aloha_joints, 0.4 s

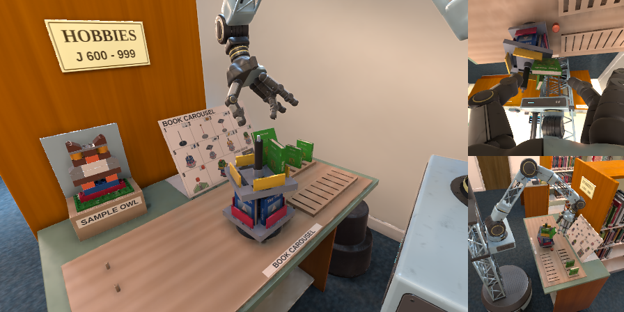R joints -6 32 -24 98 14 84 84, 585 -92 306, -49 18 -85, -32 -95 -2, 89, tips 0 -58 176, 30 123 159, 0 54 178, -30 124 157. Torso joints 550. Camera 183 450 499, 62 -66 -43, -74 -67 -5
[-0.096, 0.566, -0.419, 1.719, 0.236, 1.464, 1.474, 0.58, 0.000, -0.058, 0.176, 0.030, 0.123, 0.159, 0.000, 0.054, 0.178, -0.030, 0.124, 0.157, 0.550]

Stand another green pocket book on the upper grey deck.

[-0.095, 0.580, -0.415, 1.767, 0.248, 1.416, 1.469, 0.58, 0.000, -0.057, 0.176, 0.030, 0.123, 0.158, 0.000, 0.054, 0.178, -0.030, 0.124, 0.157, 0.550]
